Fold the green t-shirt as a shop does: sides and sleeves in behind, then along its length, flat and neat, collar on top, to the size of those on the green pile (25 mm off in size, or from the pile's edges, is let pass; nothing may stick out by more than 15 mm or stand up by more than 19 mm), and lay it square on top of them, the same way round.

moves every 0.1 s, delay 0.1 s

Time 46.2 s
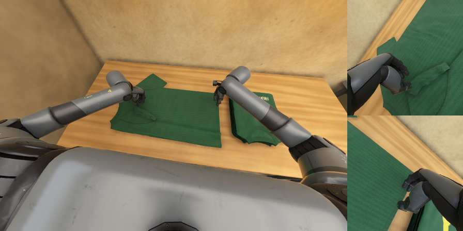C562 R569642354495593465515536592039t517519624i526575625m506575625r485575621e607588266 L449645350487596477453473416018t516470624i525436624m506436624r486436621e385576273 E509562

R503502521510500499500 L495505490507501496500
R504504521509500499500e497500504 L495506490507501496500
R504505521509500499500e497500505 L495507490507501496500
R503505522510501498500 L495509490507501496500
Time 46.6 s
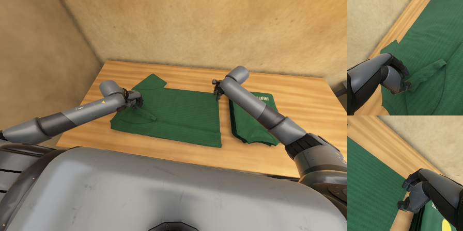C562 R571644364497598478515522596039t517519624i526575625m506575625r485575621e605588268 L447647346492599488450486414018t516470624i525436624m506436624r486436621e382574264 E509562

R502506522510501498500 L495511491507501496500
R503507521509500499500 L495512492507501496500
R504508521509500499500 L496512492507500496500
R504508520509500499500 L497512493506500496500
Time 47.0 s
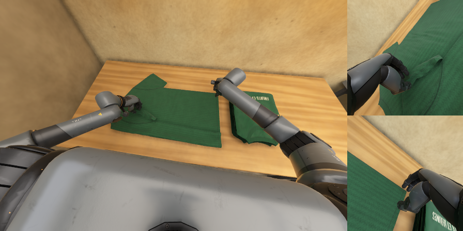C562 R572646375499600492516508598039t517519624i526575625m506575625r485575621e602589270 L445651342499600499449498414018t516470624i525436625m506436624r486436621e380574255 E509562

R502505512506500499500 L498507496504501498500
R500502504 Le499498499
L500500500500500500500
L500500500
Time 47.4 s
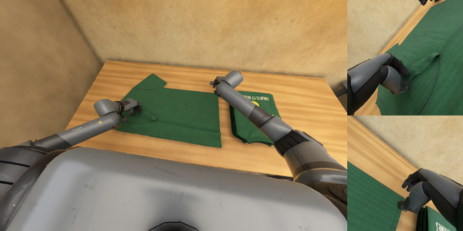C562 R573648381500600500516500599039t517519624i526575625m506575625r485575621e600591271 L444654340502600505448505415018t516470624i525436625m506436624r486436621e381576250 E509562

hold
L500502500
L500505500
L500506500
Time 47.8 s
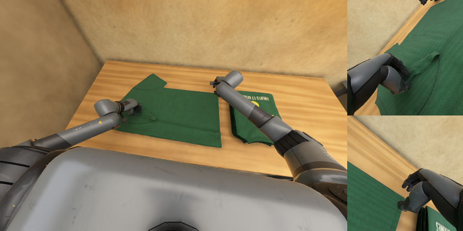C562 R573648381500600500516500599039t517519624i526575625m506575625r485575621e600591271 L444655340502600505448505415018t516470624i525436624m506436624r486436621e381576250 E509562

L500506500
L501505499
L501505499499500499500
L500505500
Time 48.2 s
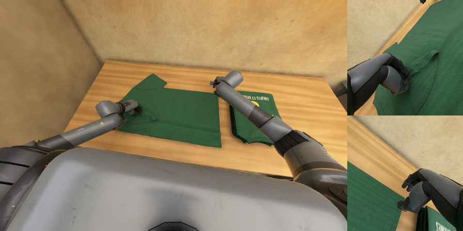C562 R573649380500600500516500599039t517519624i526575625m506575625r485575621e600591271 L445657340503600505448505415018t516470624i525436624m506436624r486436621e382578250 E509562

L499503500
L500501500
hold
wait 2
L500500500
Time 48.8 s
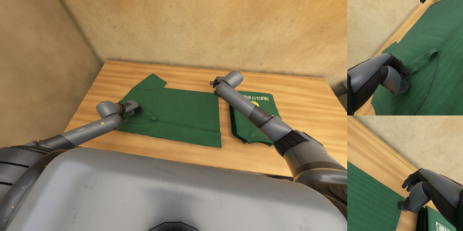C562 R573648381500600500516500599039t517519624i526575625m506575625r485575621e600591271 L445658340503600504448505415018t516470624i525436624m506436624r486436621e382578250 E509562

L500501500
hold
L500501500
L500501500
L500501500
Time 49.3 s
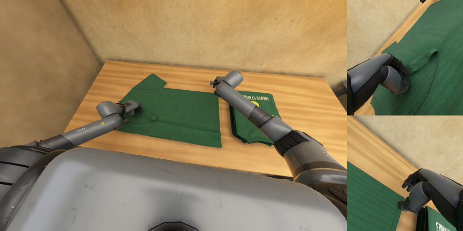C562 R573648381500600500516500599039t517519624i526575625m506575625r485575621e600591271 L445659340503600504448505415018t516470624i525436624m506436624r486436621e382579250 E509562

L500502500
hold
L500501500
L500501500
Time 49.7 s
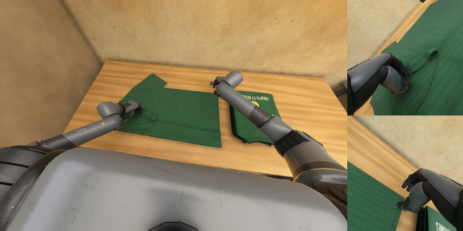C562 R573648381500600500516500599039t517519624i526575625m506575625r485575621e600591271 L445659340503600504448505415018t516470624i525436624m506436624r486436621e382579250 E509562

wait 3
Li501490500m500489500r499489500
Li501485502m500488501r499486502
L500501500i502483502m500483504r499483502
Li502483501m500483503r498483501
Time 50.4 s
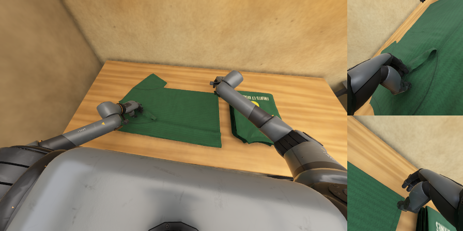C562 R573648381500600500516500599039t517519624i526575625m506575625r485575621e600591271 L445659340503600504448505415028t516470624i526425626m506426625r485424622e382579250 E509562

Li502483499m500483502r498483500
Li502483498m500482501r498483498
Li502483497m500482500r498483497
Li502484495m500482498r498483496
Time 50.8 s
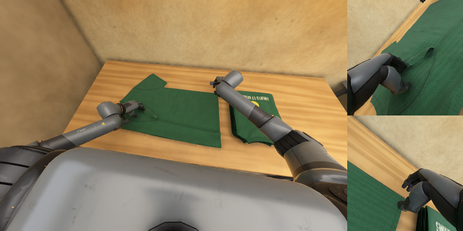C562 R573648381500600500516500599039t517519624i526575625m506575625r485575621e600591271 L445659341503600504448505415049t516470624i528404625m506407628r483402622e382579250 E509562

Li501487496m500482497r499487497
Li501491497m500483496r499491497
Lm500486496r499493498
Li501495498
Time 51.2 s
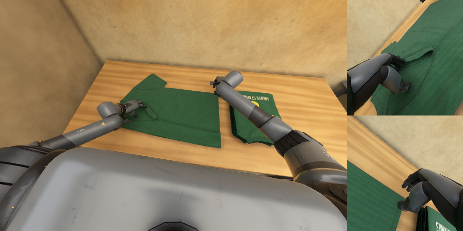C562 R573648381500600500516500599039t517519624i526575625m506575625r485575621e600591271 L445660340503600504448505415068t516470624i530387620m506386624r481386618e382579250 E509562

hold
hold
hold
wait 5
L501499502498499502500
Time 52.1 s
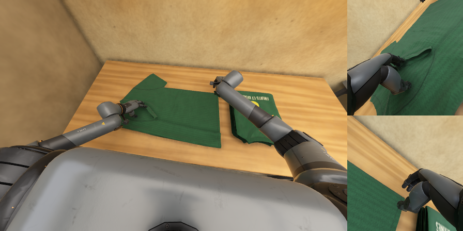C562 R573648381500600500516500599039t517519624i526575625m506575625r485575621e600591271 L445660340503600504448505415072t516470624i530383618m506380622r481382617e382579250 E509562

L503497504496499503500
L504497505496500503500
L503497505496500503500
L503498504
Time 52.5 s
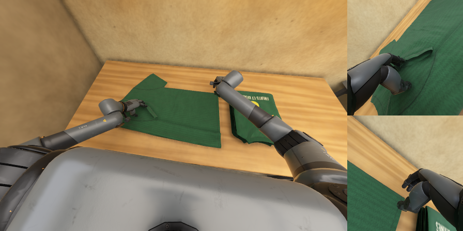C562 R573648381500600500516500599039t517519624i526575625m506575625r485575621e600591271 L446659342500600500449499414073t516470624i530383618m506380622r481382617e383579254 E509562

L504499504
L504499505
L503499505
L502500503
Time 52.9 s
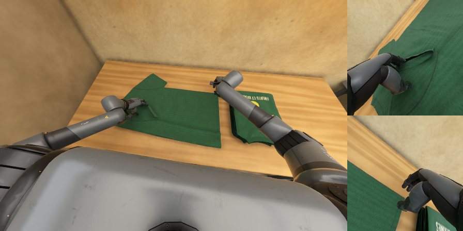C562 R573648381500600500516500599039t517519624i526575625m506575625r485575621e600591271 L447658344498600497449497414073t516470624i530383618m506380622r481382617e383580257 E509562

hold
hold
hold
hold
L503500504
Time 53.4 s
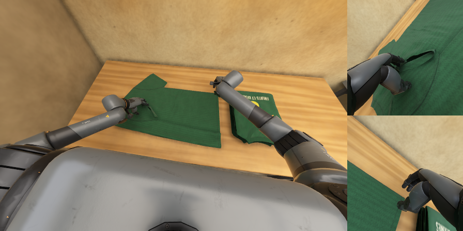C562 R573648381500600500516500599039t517519624i526575625m506575625r485575621e600591271 L447658344498600498449497414073t516470624i530383618m506380622r481382617e384580258 E509562

L506500507
L507500509
L506499509500501500500
L506499508
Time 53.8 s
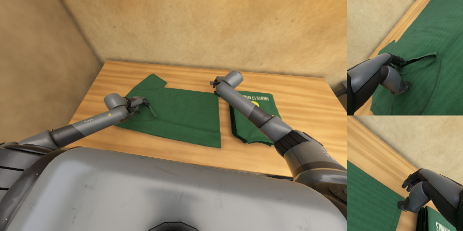C562 R573648380500600500516500599039t517519624i526575625m506575625r485575621e600591271 L450658347498600497449497414073t516470624i530383618m506380622r481382617e385582260 E509562

L506500508
L507500508
L507500509
L506499509501501500500
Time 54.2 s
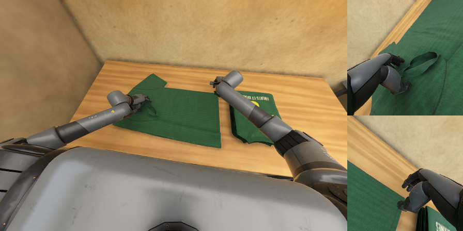C562 R573648381500600500516500599039t517519624i526575625m506575625r485575621e600591271 L452658350498600497448497415073t516470624i530383618m506380622r481382617e387584263 E509562

L506499508
L506500508
L506500508
L507499508
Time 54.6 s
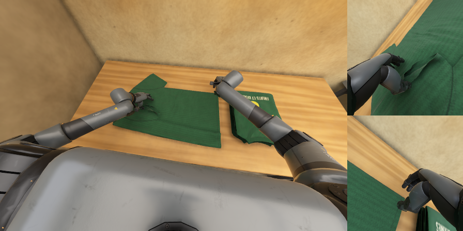C562 R573648381500600500516500599039t517519624i526575625m506575625r485575621e600591271 L455658354498600498447497415073t516470624i530383618m506380622r481382617e389586267 E509562

L507499509500501499500
L506500509
L506500508
L506500508
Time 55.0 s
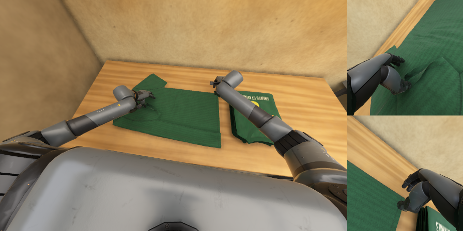C562 R573648380500600500516500599039t517519624i526575625m506575625r485575621e600591271 L458658358499600498446498416073t516470624i530383618m506380622r481382617e391587270 E509562

L507500508
L507500508
L506499509500501500500
L506499508
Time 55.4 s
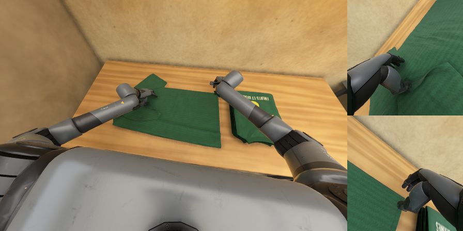C562 R573648381500600500516500599039t517519624i526575625m506575625r485575621e600591271 L461658362499600498446498416073t516470624i530383618m506380622r481382617e394589274 E509562

L506499508
L506500508
L506500508501501500500
L504500505
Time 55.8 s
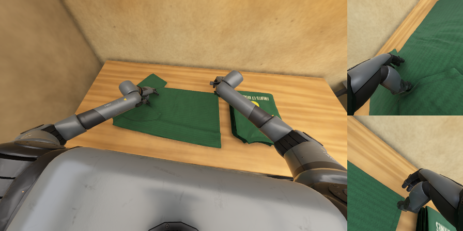C562 R573648381500600500516500599039t517519624i526575625m506575625r485575621e600591271 L464658366499600498446498416073t516470624i530383618m506380622r481382617e397590277 E509562

hold
hold
hold
hold
hold
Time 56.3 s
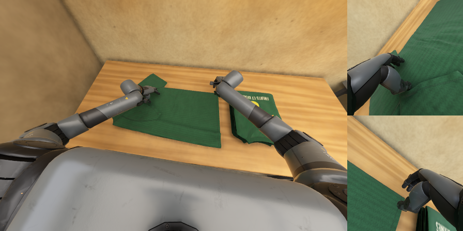C562 R573648381500600500516500599039t517519624i526575625m506575625r485575621e600591271 L465658367499600499445498416073t516470624i530383618m506380622r481382617e397590278 E509562

L500494504t500511500i498516506m500519502r502516504
L500489507i498522506m500524502r502522504
L501487510501499499500i498519504m500520501r502519503
L501489511i499514501m500511500r501513501
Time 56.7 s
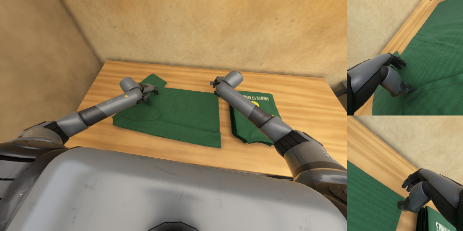C562 R573648381500600500516500599039t517519624i526575625m506575625r485575621e600591271 L465655369499600499445498416063t516479624i528401624m506400624r483400621e397590279 E509562

L501490512i499513500m500511500r501512500
L500492513i499513500m500512500r501511500
L500495514500500499500i499512500m500512500r501511500
L500497515i499505500m500512500r501511500
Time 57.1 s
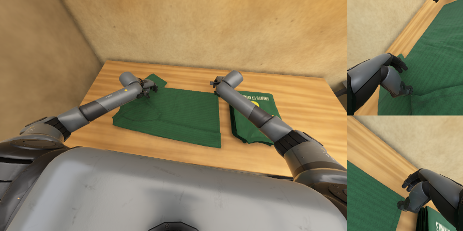C562 R573648381500600500516500599039t517519624i526575625m506575625r485575621e600591271 L465651375500600500446500416049t516481624i527418625m506414624r484415621e398588283 E509562

L500497517i500505500m500505500r500505500
L500497517i500504500m500505500r500504500
L500497519501501500500t501497500i500503500m500501500r500502500
L499498520t501486497i499508499m500504499
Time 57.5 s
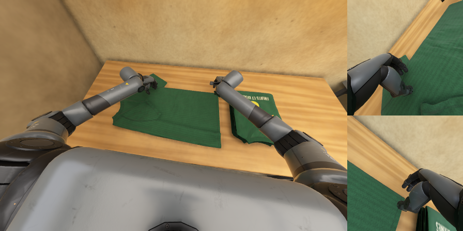C562 R573648380500600500516500599039t517519624i526575625m506575625r485575621e600591271 L465650382501600499446500416041t516481624i526424625m506423624r485423621e401588288 E509562

L499498521t500498500i500502500m500501500
L499498523t500505500i500499500m500501500
L498498524t500508501
L498498525
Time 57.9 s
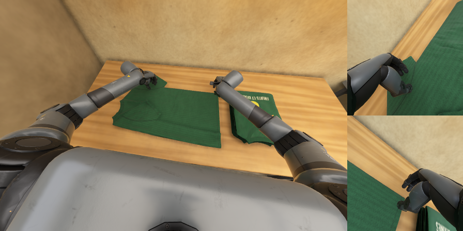C562 R573648381501600500516500599039t517519624i526575625m506575625r485575621e600591271 L464649392501600500445500417037t517479623i526426624m506425624r485424621e406586294 E509562

L498498526
L499499527500501500500
L498499528
L498499527
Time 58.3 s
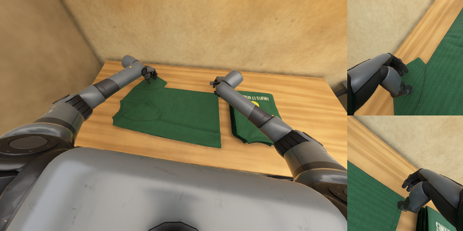C562 R573648381501600500516500599039t517519624i526575625m506575625r485575621e600591271 L464649404501600500444500417040t517481623i526425624m506425624r485424621e414584302 E509562

L499499517
hold
hold
L499500499
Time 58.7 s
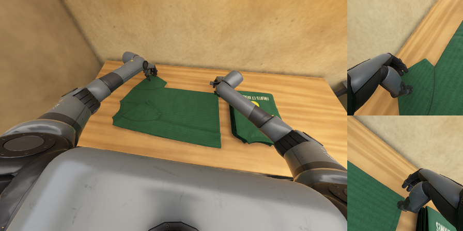C562 R573649380500600500516500599039t517519624i526575625m506575625r485575621e600591271 L463648410501600500444500417040t517481623i526425624m506425624r485424621e421582308 E509562

hold
R500500498 B501500500
R500500496 B504500500
R499500493 B507500500
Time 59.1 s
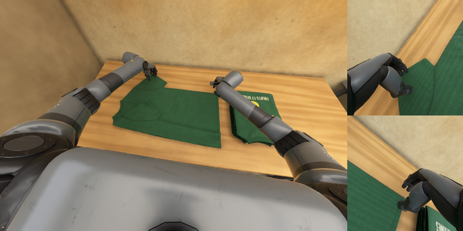C562 R573648380500600500516500599039t517519624i526575625m506575625r485575621e600591271 L463648410500600500444500417040t517481623i526425624m506425624r485424621e421582308 E509562

R499501492 B509500500
R498501490 B511500500
R498500488 B513500500
R498500486 B514500500
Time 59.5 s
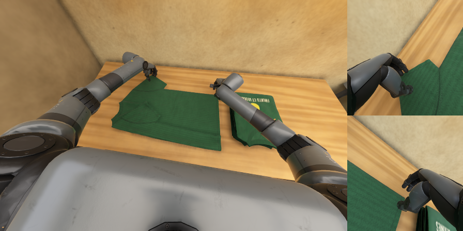C562 R572649376501600500516499599039t517519624i526575625m506575625r485575621e601592267 L463648410500600500444500417040t517481623i526425624m506425624r485424621e421582307 E509562

R498500486 B514500500
R498500486 B514500500
R498499486 B515500500
R498500486 B514500500
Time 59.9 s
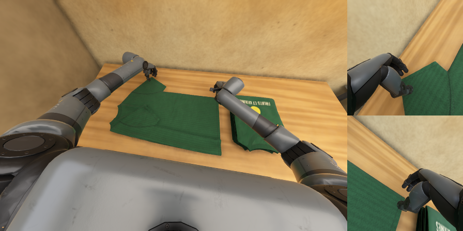C562 R571649369501600501516499599039t517519624i526575625m506575625r485575621e604593262 L463648410500600500444500417040t517481623i526425624m506425624r485424621e420582307 E509562

R498500488 B513500500
R498500490 B511500500
R498500491 B508500500
R499500493 B506500500
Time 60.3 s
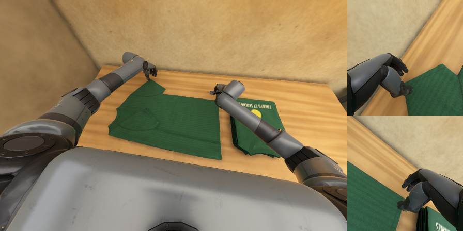C562 R570649364500600500516499599039t517519624i526575625m506575625r485575621e605594258 L463649410500600500444500417040t517481623i526425624m506425624r485424621e420582307 E509562

R500499496 B504500500
R500499498
hold
hold
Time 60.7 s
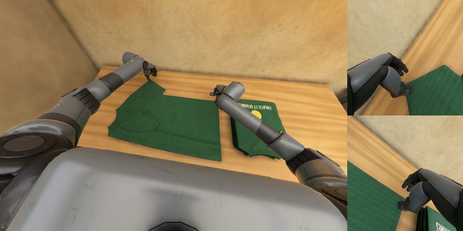C562 R570649363501600500516500599039t517519624i526575625m506575625r485575621e606594257 L463649410500600500444500417040t517481623i526425624m506425624r485424621e421582307 E509562

hold
R500502500 L500502500
R500504501 L501504500
R500505501 L502505499500501500500
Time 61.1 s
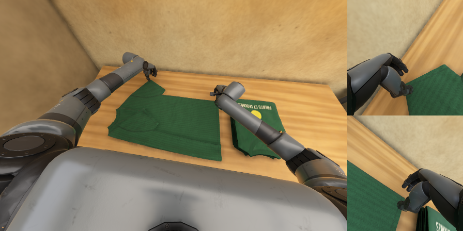C562 R570649363501600500516500599039t517519624i526575625m506575625r485575621e606594257 L463649410500600500444500417040t517481623i526425624m506425624r485424621e421582308 E509562

R500505501 L502505499
R500506500 L501505499500501500500
R501506501 L501505500
R500505501 L501505500500501500500
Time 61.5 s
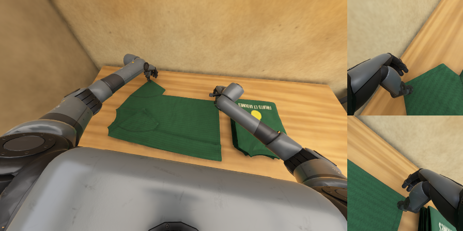C562 R571652364501600500516500599039t517519624i526575625m506575625r485575621e605595257 L464651410500600500443500418040t517481623i526425624m506425624r485424621e422583308 E509562

R500505501 L501506499
R500506501 L501506499500501500500
R500506501 L501506499
R500505501 L502505500
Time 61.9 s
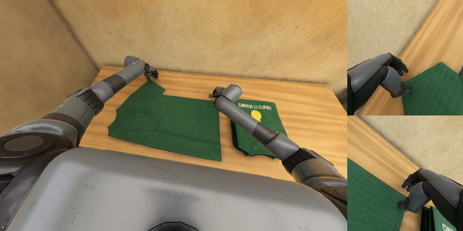C562 R571654364500600500516500599039t517519624i526575625m506575625r485575621e604595258 L464654409500600500442500419040t517481623i526425624m506425624r485424621e423583308 E509562

R501505501 L501505500500501500500
R501505501 L501505499
R500505500 L501505499
R500505500 L502505499500501500500
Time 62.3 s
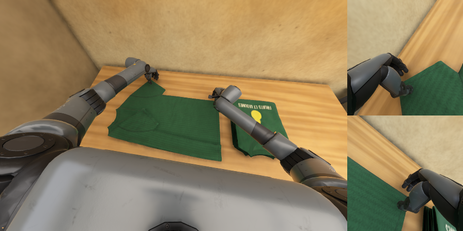C562 R571656365501600500516500599039t517519624i526575625m506575625r485575621e603596258 L465656409500600500441500419040t517481623i526425624m506425624r485424621e425584308 E509562

R500506501 L502505499
R500506501 L501505500500501501500
R500505501500500501500 L501505500
R500504500 L501503500
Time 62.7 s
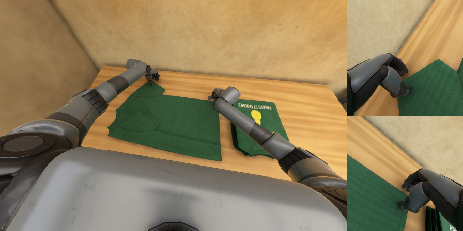C562 R571659365500600500516500599039t517519624i526575625m506575625r485575621e602597258 L466659409500600500440500420040t517481623i526425624m506425624r485424621e427584309 E509562

hold
hold
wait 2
L500500500
R500501500 L500502500
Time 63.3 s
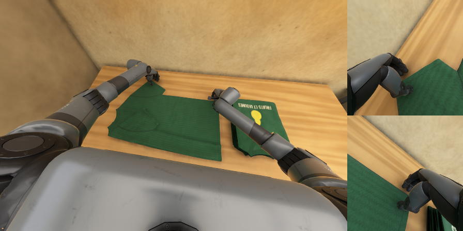C562 R571660365500600500516500599039t517519624i526575625m506575625r485575621e602597258 L466659409500600500440500420040t517481623i526425624m506425624r485424621e427585309 E509562

R500502500 L500503500
R500503500 L500503500
R500503500 L500503500
R500503500 L500503500
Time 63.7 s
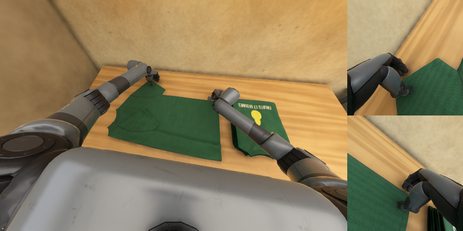C562 R571661365500600500516500599039t517519624i526575625m506575625r485575621e602597258 L466661409500600500440500420040t517481623i526425624m506425624r485424621e428585309 E509562

R500504500 L500503499
R500504500 L500504499
R500504500
hold
hold
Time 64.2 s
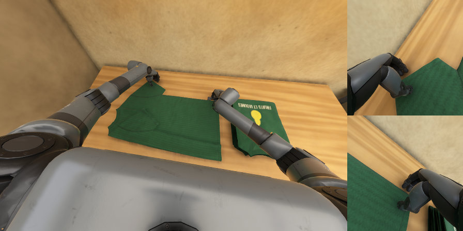C562 R571661366500600500516500599039t517519623i526575625m506575625r485575621e601597259 L466661409500600500440500420040t516481623i526425624m506425624r485424621e429585310 E509562

L499504500
Lt501501501
Rt501499500
hold
Rt500504500i500496500m500495500r500497500 Lt500496500i500503500m500503500r500504500
R500504500i499495500m500494500r500495500 Lt500495500i500504500m500504500r500505500
Ri499494500m500494500 Li500504500m500504500r500505500
Rt500505500i499494500m500494500r500496500 Lt500495499i500504500m500504500r500505500
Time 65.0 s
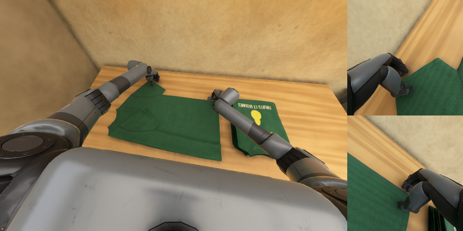C562 R571661366500600500516500599035t516519623i526572625m506571625r485573621e601597259 L466661410499600500440500420036t517480624i526428624m506427624r485427621e429585310 E509562

Ri499494500m500494500r500496500 Lt500494499i500504500m500504500r500505500
Rt501505500i499494500m500494500r500496500 Lt500495500i500504500m500504500r500506500
Rt501505500i499494500m500494500r500496500 Li500504500m500504500r500506500
Rt501506500i499494500m500494500r500496500 Lt500496500i500504500m500504500r500506500
